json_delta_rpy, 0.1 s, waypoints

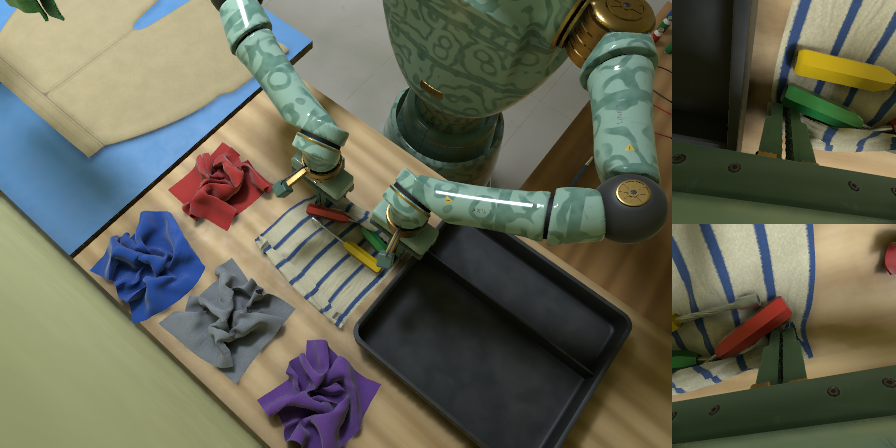R 507 -7 14, -1 1 -100, -1 -100 -1, 2. L 495 167 14, 0 1 -100, 0 -100 -1, 6. Base. Camera 856 305 933, -32 -26 -91, -65 76 1

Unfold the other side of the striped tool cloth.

{"right": {"position": {"x": -0.1, "y": -0.2, "z": -1.6}, "rotation": {"roll": 0.2, "pitch": -0.1, "yaw": 0.4}, "grip": 0.00}, "left": {"position": {"x": -0.4, "y": 0.6, "z": -2.4}, "rotation": {"roll": 0.4, "pitch": 0.1, "yaw": -0.4}, "grip": 0.06}, "base": {"forward": 0.2, "left": 0.1, "turn_left": 0.0}}
